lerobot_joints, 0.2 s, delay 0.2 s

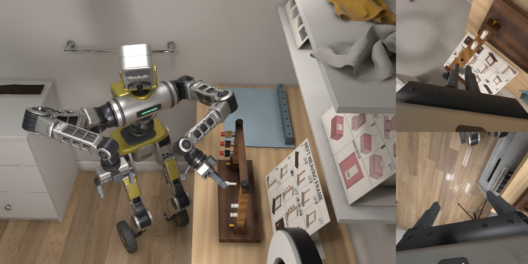R joints -24 129 35 112 -55 81 -140, 376 -275 272, 0 0 -100, 0 100 0, 110. L joints 109 8 -101 82 -123 97 -40, 586 69 291, 69 43 -58, -72 48 -50, 15. Torso joints 386. Base. Camera 1340 -509 1437, -62 38 -68, 53 85 0
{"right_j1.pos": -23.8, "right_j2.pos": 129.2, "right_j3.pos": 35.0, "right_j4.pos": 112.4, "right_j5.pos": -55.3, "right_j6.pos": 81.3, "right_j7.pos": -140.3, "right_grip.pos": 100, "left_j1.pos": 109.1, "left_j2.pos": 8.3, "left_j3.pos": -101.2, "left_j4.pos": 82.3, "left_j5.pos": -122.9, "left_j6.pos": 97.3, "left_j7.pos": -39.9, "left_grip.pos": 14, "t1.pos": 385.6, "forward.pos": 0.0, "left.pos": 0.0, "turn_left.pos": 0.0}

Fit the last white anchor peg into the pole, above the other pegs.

{"right_j1.pos": -23.8, "right_j2.pos": 129.2, "right_j3.pos": 35.0, "right_j4.pos": 112.4, "right_j5.pos": -55.3, "right_j6.pos": 81.3, "right_j7.pos": -140.3, "right_grip.pos": 100, "left_j1.pos": 107.1, "left_j2.pos": 6.8, "left_j3.pos": -102.7, "left_j4.pos": 80.2, "left_j5.pos": -124.5, "left_j6.pos": 95.9, "left_j7.pos": -39.3, "left_grip.pos": 0, "t1.pos": 385.6, "forward.pos": -0.2, "left.pos": 0.0, "turn_left.pos": 0.0}
